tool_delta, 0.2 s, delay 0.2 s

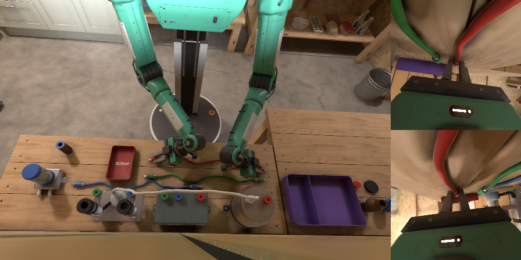R -109 863 292, -76 63 -12, 16 1 -99, 16. L 351 862 254, 77 64 -6, 8 0 100, 16. Base. Camera 880, 6 89 45, 100 -7 0

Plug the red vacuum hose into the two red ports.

R500500500500500500484 L499501500500500500484 B500500500
